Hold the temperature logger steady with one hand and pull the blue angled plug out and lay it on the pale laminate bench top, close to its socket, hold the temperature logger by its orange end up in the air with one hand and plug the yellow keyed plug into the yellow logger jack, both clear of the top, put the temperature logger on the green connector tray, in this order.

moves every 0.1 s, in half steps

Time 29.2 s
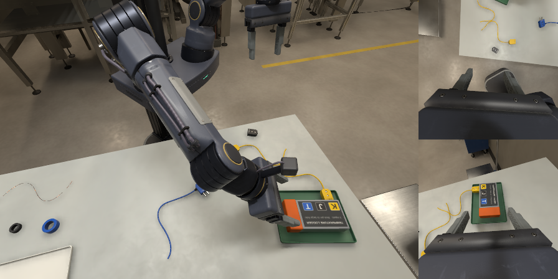C553 R546613291572569499499500400090e461544351 L544580388508597475403501474071e548520481

R496490501
hold
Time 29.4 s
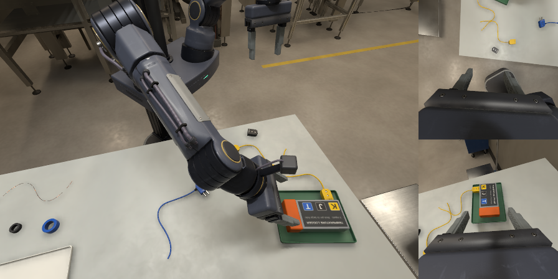C553 R545612291572569499499500400090e461544352 L544580388508597475403501474071e548520481

hold
hold
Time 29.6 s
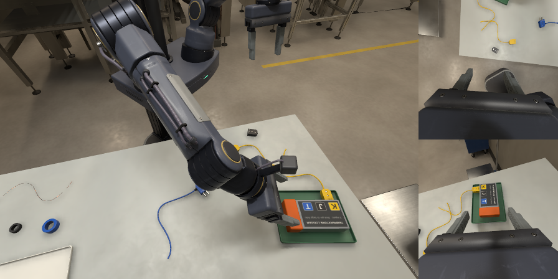C553 R545612291572569499499500400090e461544352 L544580388508597475403501474071e548520481

hold
hold
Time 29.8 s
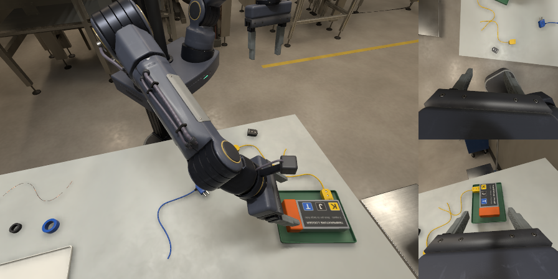C553 R545612291572569499499500400090e461544352 L544580388508597475403501474071e548520481

hold
hold
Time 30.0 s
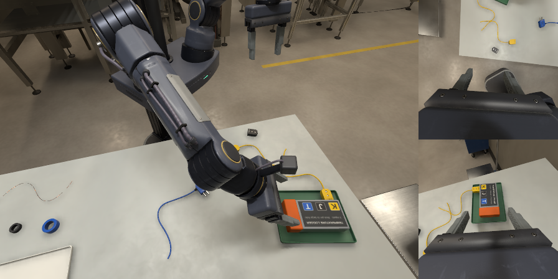C553 R545612291572569499499500400090e461544352 L544580388508597475403501474071e548520481

hold
hold
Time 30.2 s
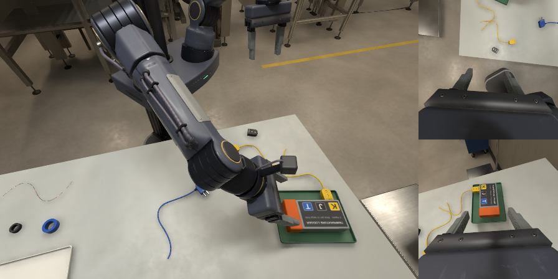C553 R545612291572569499499500400090e461544352 L544580388508597475403501474071e548520481

done
